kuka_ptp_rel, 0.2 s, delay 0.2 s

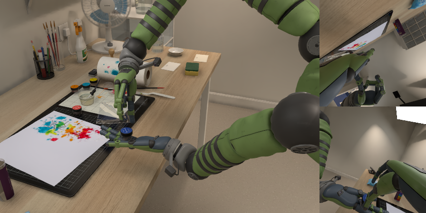R joints 62 39 28 101 -131 -53 56, 573 -407 165, 21 53 -82, 62 58 53, 35, tips 16 5 146, 15 76 144, 6 34 80. L joints -29 98 18 73 -27 -77 159, 581 -394 192, 39 -42 82, -48 67 57, 31, tips 63 -122 85, 27 -162 113, 4 -174 119. Torso joints 475. Camera 821 330 646, -37 -78 -50, -90 43 1

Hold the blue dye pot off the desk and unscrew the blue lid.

R: PTP_REL {A1 -1.34, A2 1.28, A3 -0.38, A4 -2.93, A5 -3.44, A6 -4.02, A7 -1.53}
R: GRIP(34.9)
L: GRIP(30.6)
